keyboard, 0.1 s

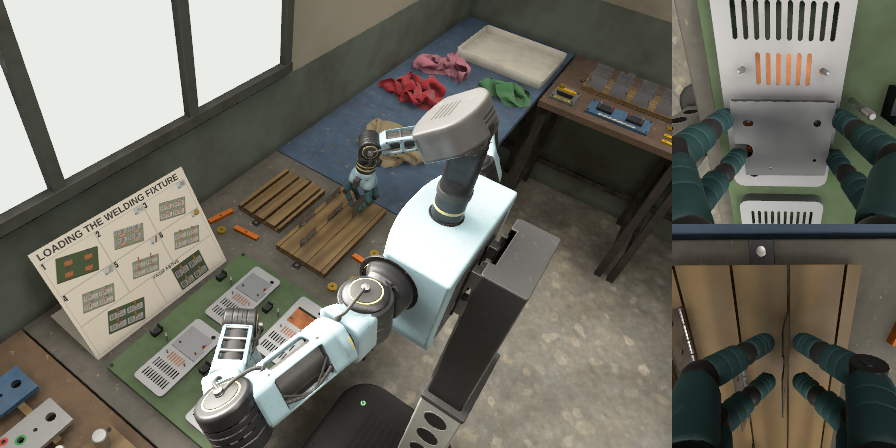R 189 1095 1207, 0 100 0, 82 0 -57, 13, tips 19 -15 130, 19 15 131, -19 15 131, -19 -15 131. L -99 1122 600, 0 100 0, -83 0 56, 72, tips 19 43 131, 19 -45 131, -19 -40 131, -19 43 131. Base. Camera 1139, 7 70 71, 99 -10 0

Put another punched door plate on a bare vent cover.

R> a1 w1 x6 thumb 0 3 0 index 0 -5 0 middle 0 -4 0 ring 0 3 0 L> x15 index 0 -1 0 middle 0 -2 0 ring 0 2 0
